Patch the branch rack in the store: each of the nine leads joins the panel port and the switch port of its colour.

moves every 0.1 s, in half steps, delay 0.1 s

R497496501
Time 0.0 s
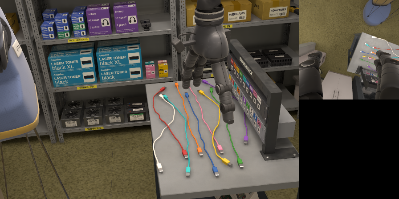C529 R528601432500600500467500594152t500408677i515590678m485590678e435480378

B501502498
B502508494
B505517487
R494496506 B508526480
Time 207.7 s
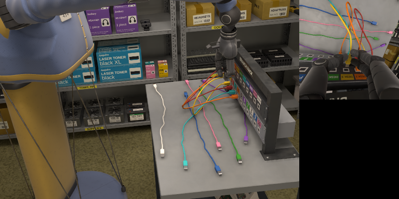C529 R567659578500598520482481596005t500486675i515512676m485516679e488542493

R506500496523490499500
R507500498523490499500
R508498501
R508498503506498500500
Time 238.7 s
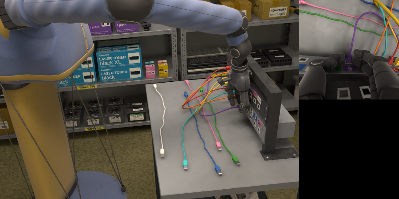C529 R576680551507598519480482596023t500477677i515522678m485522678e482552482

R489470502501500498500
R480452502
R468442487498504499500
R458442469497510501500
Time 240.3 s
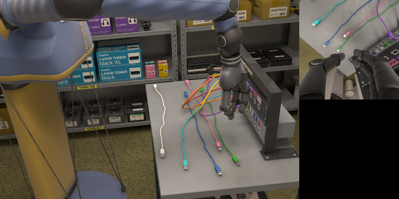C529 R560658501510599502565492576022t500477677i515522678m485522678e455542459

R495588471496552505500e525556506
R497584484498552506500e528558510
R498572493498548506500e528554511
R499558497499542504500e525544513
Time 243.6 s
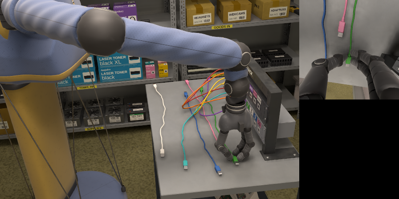C529 R560695493500600497598500521006t500484676i515511677m485514678e465565462

hold
hold
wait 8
R499496504
R499486504
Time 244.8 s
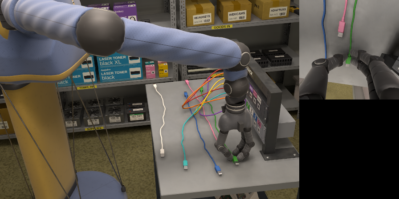C529 R560695493501600497598500521006t500485676i515511677m485515678e465565462

R496468505e501484503
R494446506500498500500
R488428511500492500500
R484418516500484500500
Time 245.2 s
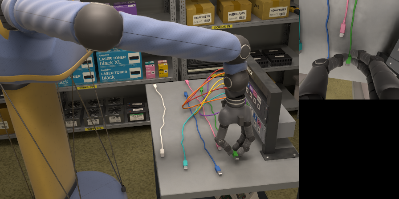C529 R559688494501600497598500522005t500486676i515512678m485516679e464562462

R480414521501468498500t500510496m500490496e480454491
R477412526501454498500t500509496e474448489
R473414529503446497500i500493497e472450489
R473416535503444497500
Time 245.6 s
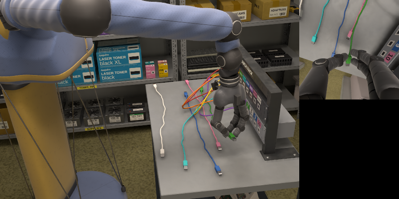C529 R555670498504600498589498546005t500486676i515512678m485516679e458551459

R475422544503442499500
R476428553504442499500
R483438564504442499500
R488448574504442499500e508468515
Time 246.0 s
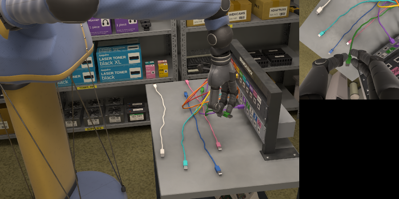C529 R551656506506600502567495574005t500486676i515512678m485516679e452542457

R495460583504442499500e523470527
R500468587504444499500e526476528
R504476588504444499500
R510484588504444501500
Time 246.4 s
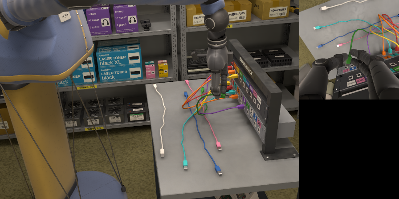C529 R550647524505600507526492596005t500486676i515512678m485516679e455535461

R526502579504448501500
R541522567504456501500e559508550
R544548544504468501500e556526542
R540568526502480501500e548538533
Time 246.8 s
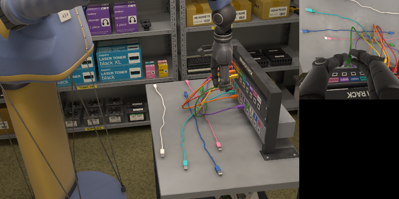C529 R557650539501599511491489599005t500486676i515512678m485516679e466534471

R532580511503492499500e539550522
R530580506e534552518
R527576503
R525568502
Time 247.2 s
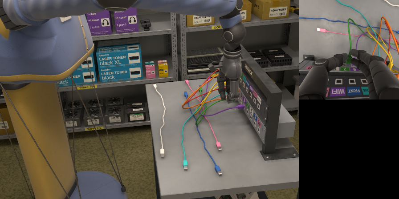C529 R564666541499599512485488598005t500486676i515512678m485516679e475542477

R520554503
R516540503
R511528504
R508518503
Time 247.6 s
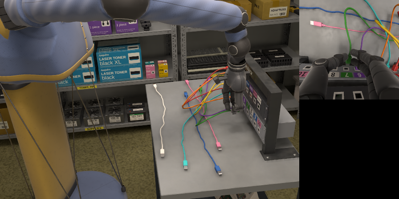C529 R568677541500599512485488598005t500486676i515512678m485516679e480550480

R503510503
R501502503
hold
hold
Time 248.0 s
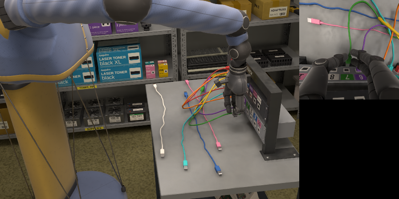C529 R569680541500599512485488598005t500486676i515512678m485516679e481552480

hold
hold
hold
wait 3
R503498499509498499500
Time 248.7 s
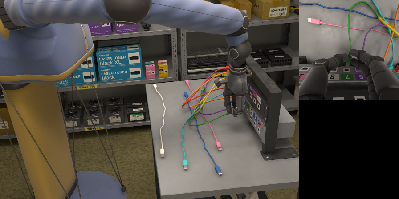C529 R569680541500599512485488598005t500486676i515512678m485516679e481552480

R507498498520496496500
R508498494527496496500
R508498494524496498500e480528472
R509498499516496497500e490516486
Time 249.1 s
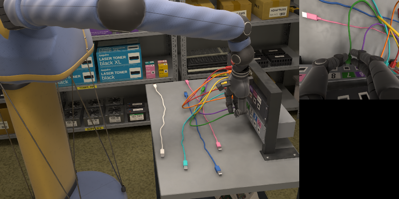C529 R571680541501597526483475595005t500486676i515512678m485516679e477556475

R509498503
R506498506
R506496506
R506496502497500501500
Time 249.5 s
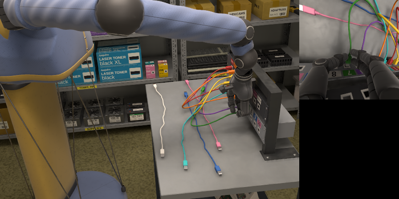C529 R573680541502595530481471594005t500486676i515512678m485516679e476557474

R506498502496500501500
R505496504494500498500
hold
R503496503
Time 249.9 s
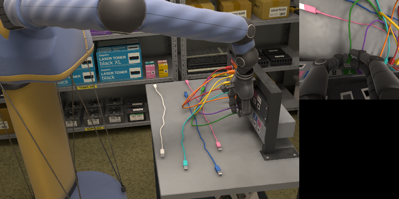C529 R574680541502596528481473594005t500486675i515512678m485516679e477557476

hold
hold
hold
R505496504t500513495i500490496m500487495
R508496503i500489496
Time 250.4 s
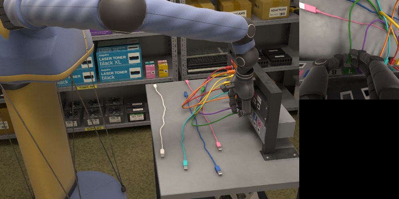C529 R574680541502596527481474594005t500486675i515512678m485516679e478556476

R511496504499500497500
R515496505499500496500t500513494m500486494
R517496506500502494500
R520498504500502494500
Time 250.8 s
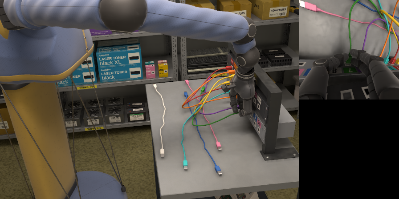C529 R576680541503596527480474595004t500487675i515511678m485516679e478557477

R520498504500500494500
R521496505500500494500
R523496506
R523498506
